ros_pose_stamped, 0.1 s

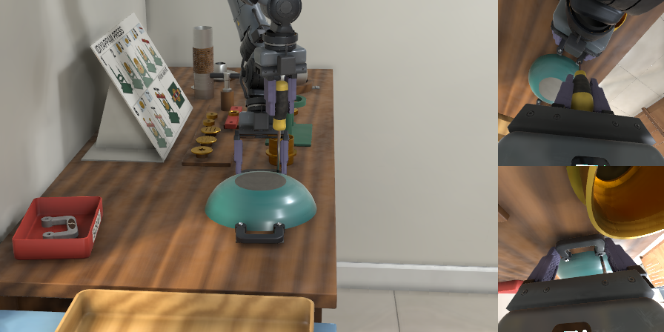R 72 -102 22, 26 42 -87, -86 52 0, 85. L 53 -59 168, 0 0 -100, -98 21 0, 30. Base. Camera 910 1319 643, -46 -81 -35, -87 50 -1
right_pose: {position: {x: 0.0720, y: -0.1021, z: 0.0218}, orientation: {x: -0.475, y: 0.842, z: 0.124, w: 0.225}}
right_gripper: {position: 0.0849}
left_pose: {position: {x: 0.0528, y: -0.0588, z: 0.1680}, orientation: {x: -0.628, y: 0.778, z: 0.000, w: 0.000}}
left_gripper: {position: 0.0300}
base: {forward: 0.0000, left: 0.0000, turn_left: 0.000}

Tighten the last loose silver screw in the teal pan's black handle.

right_pose: {position: {x: 0.0718, y: -0.1011, z: 0.0221}, orientation: {x: -0.475, y: 0.842, z: 0.127, w: 0.223}}
right_gripper: {position: 0.0750}
left_pose: {position: {x: 0.0528, y: -0.0588, z: 0.1740}, orientation: {x: -0.655, y: 0.756, z: 0.000, w: 0.000}}
left_gripper: {position: 0.0002}
base: {forward: 0.0002, left: 0.0002, turn_left: 0.000}
